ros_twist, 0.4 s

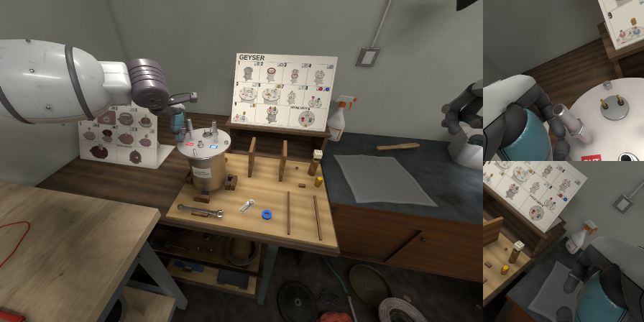R 637 -386 371, 0 1 -100, 98 19 0, 11, tips 24 36 133, 26 80 136, 9 54 93. L 735 332 227, 1 0 -100, -94 -35 0, 0, tips 25 -43 133, 27 -71 135, 9 -55 88. Base. Head 11 40. Camera 225 16 583, 76 14 -64, 19 -98 0

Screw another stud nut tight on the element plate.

right_twist: {linear: {x: 0.000, y: 0.000, z: 0.000}, angular: {x: 0.00, y: 0.00, z: 0.00}}
right_gripper: {position: 0.011}
right_thumb: {thumb_x: 0.000, thumb_y: 0.000, thumb_z: 0.000}
right_index: {index_x: 0.000, index_y: 0.000, index_z: 0.000}
right_middle: {middle_x: 0.000, middle_y: 0.000, middle_z: 0.000}
left_twist: {linear: {x: 0.000, y: 0.000, z: 0.000}, angular: {x: 0.00, y: 0.00, z: 0.00}}
left_gripper: {position: 0.000}
left_thumb: {thumb_x: -0.013, thumb_y: -0.007, thumb_z: 0.001}
left_index: {index_x: 0.012, index_y: 0.007, index_z: 0.000}
left_middle: {middle_x: 0.000, middle_y: 0.000, middle_z: 0.000}
cmd_vel: {linear: {x: 0.000, y: 0.000}, angular: {z: 0.000}}
head: {pan: 0.00, tilt: 0.00}
